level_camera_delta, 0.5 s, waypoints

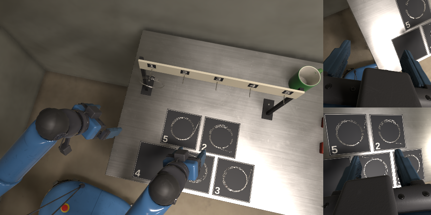R 85 902 98, 38 80 47, 92 -35 -16, 63. L -179 865 197, 38 89 24, 69 -10 -71, 94. Base. Camera 1913, -1 96 26, 100 1 0

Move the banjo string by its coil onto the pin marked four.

R447484581527482471490 L501466527520522479500 B500500500
